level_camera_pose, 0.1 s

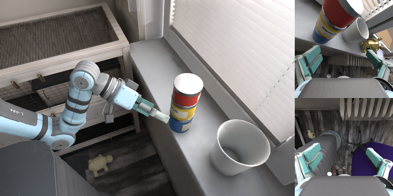R 32 450 -155, 0 100 0, 37 0 -93, 120. L 19 452 295, 80 58 -15, 34 -65 -68, 120. Camera 1577, -2 78 62, 100 3 0
R508613211500600500537500407120 L505613324580558485534435432120

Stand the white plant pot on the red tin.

L504615321579557478539426445120
